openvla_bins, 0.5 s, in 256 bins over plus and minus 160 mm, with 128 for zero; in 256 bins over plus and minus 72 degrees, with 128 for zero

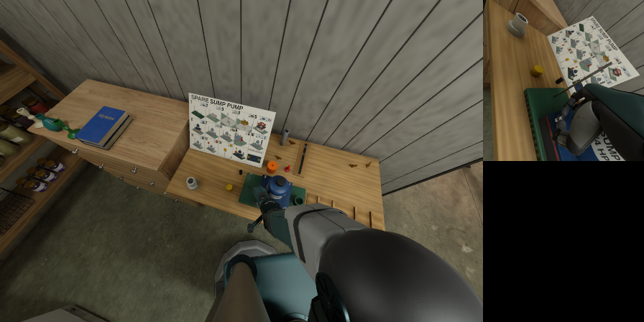R 82 172 715, 12 40 91, -29 -86 42, 3, tips 17 33 107, 19 58 108, 6 45 62. Base. Head 83 62. Camera 1635, 0 -47 -88

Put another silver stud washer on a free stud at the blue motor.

128 129 130 128 128 128 31 128 120 131 127 138 130 128 128 130 128 128 128 128 128
